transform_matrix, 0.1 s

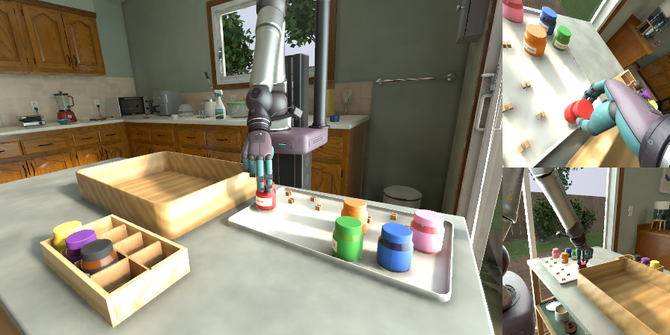R 486 214 75, -1 0 -100, 87 49 -1, 36, tips 15 21 124, 24 73 125, 5 73 124, -10 40 62, -21 39 56. Base. Camera 1013 546 298, -78 -56 -27, -57 82 -5
matrix: -0.486 0.874 -0.010 0.486 0.874 0.486 0.004 0.214 0.008 -0.007 -1.000 0.075; gripper: 0.036; thumb: 0.015 0.021 0.124; index: 0.024 0.073 0.125; middle: 0.005 0.073 0.124; ring: -0.010 0.040 0.062; little: -0.021 0.039 0.056
base: 0.000 0.000 0.000

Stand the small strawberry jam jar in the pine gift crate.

matrix: -0.494 0.870 -0.003 0.492 0.870 0.494 0.004 0.211 0.005 0.000 -1.000 0.109; gripper: 0.021; thumb: 0.018 0.052 0.114; index: 0.022 0.055 0.121; middle: 0.006 0.057 0.120; ring: -0.010 0.040 0.059; little: -0.020 0.040 0.054
